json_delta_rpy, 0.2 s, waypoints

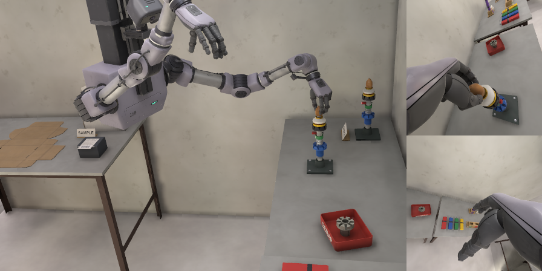R 607 -156 1541, 0 0 -100, 100 0 0, 96, tips 15 -12 123, 26 105 124, 5 106 125, -16 106 122, -40 102 103. L 567 583 1041, 0 0 -100, -90 44 0, 24, tips 16 -28 124, 22 -67 125, 5 -66 124, -12 -43 56, -28 -39 51. Base. Camera 1480 -1123 1912, -62 65 -44, 76 64 -13

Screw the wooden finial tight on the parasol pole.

{"right": {"position": {"x": 0.1, "y": 0.0, "z": 0.2}}, "left": {"rotation": {"roll": 0.0, "pitch": 0.0, "yaw": -18.5}, "thumb": {"thumb_x": -1.0, "thumb_y": 1.0, "thumb_z": 0.0}, "index": {"index_x": 0.0, "index_y": -1.0, "index_z": 0.0}, "middle": {"middle_x": 0.0, "middle_y": -1.0, "middle_z": 0.0}, "ring": {"ring_x": 0.0, "ring_y": 1.2, "ring_z": 0.3}, "little": {"little_x": 0.0, "little_y": 0.1, "little_z": 1.2}}}
